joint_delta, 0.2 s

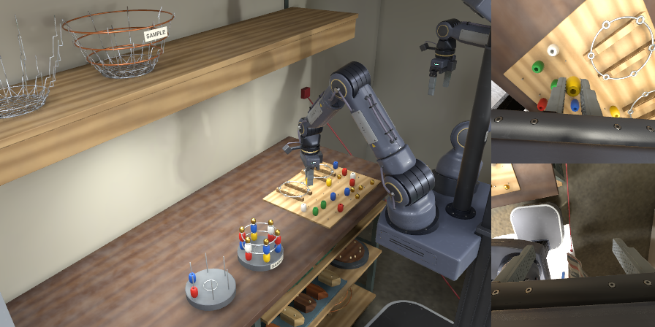R joints -17 -19 -22 103 -27 93 -6, 279 -377 377, 0 0 -100, 0 -100 0, 110. L joints -16 37 -11 103 -19 44 75, 474 159 117, 0 0 -100, 80 -60 0, 19. Torso joints 564. Base. Camera -429 1287 993, 65 -59 -48, -69 -73 -4

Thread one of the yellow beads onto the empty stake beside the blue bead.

R500500501500500500500500 L563452492507497517422491
